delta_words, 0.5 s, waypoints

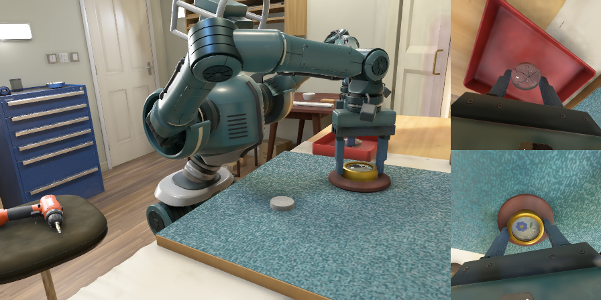R 266 260 662, -1 100 0, -100 -1 6, 70. L 350 281 947, 0 100 0, -32 0 -95, 58. Base. Camera 314, -2 30 95, 100 6 0

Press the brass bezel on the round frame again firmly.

R right 0 tipaway 0 close 10 L down 13 tipaway 0 close 5 B499500500
